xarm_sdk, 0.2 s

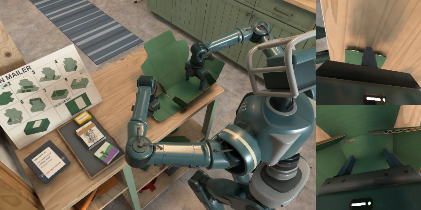R 452 -53 865, 0 0 -100, -100 0 0, 84. L 452 256 872, 1 -2 -100, 100 0 1, 0. Base. Camera -89 662 1761, 48 -41 -77, -67 -75 -2
right.set_servo_cartesian([451.9, -52.9, 864.9, -180.0, 0.1, -89.8])
right.set_gripper_position(647)
left.set_servo_cartesian([451.9, 256.1, 871.5, 179.3, 1.0, 90.1])
left.set_gripper_position(0)
base.move(0.0, 0.0, 0.0)

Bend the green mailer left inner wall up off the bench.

right.set_servo_cartesian([451.9, -52.8, 856.0, -179.7, 0.2, -89.8])
right.set_gripper_position(648)
left.set_servo_cartesian([452.3, 251.4, 875.0, 179.3, 2.8, 89.7])
base.move(-0.1, -0.1, 0.0)
